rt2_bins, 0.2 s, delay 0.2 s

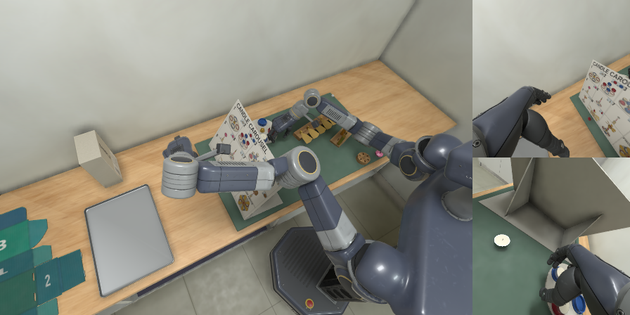R 557 -164 84, 0 0 -100, 45 89 0, 48, tips 15 15 125, 24 78 126, 6 78 125, -10 40 65, -21 39 58. L 601 290 388, 2 -23 -97, -93 35 -10, 96, tips 15 12 123, 21 -106 124, 4 -106 125, -13 -107 122, -28 -104 102. Base. Camera 297 474 981, 32 -40 -86, -74 -67 4

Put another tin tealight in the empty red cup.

0 104 150 127 127 127 105 126 128 128 128 128 128 128 128 128 128 128 128 128 128 128 128 128 128 128 128 128 128 0 128 128 128 128 128 128 128 128 128 128 128 128 128 128 128 128 128 128
